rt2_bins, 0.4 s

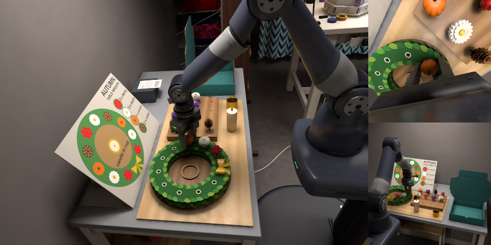R 533 11 75, 0 -1 -100, -49 -87 1, 47. Base. Camera 368 629 695, 21 -74 -64, -98 -17 -12

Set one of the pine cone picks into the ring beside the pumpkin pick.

0 129 126 153 128 128 128 147 128 128 128
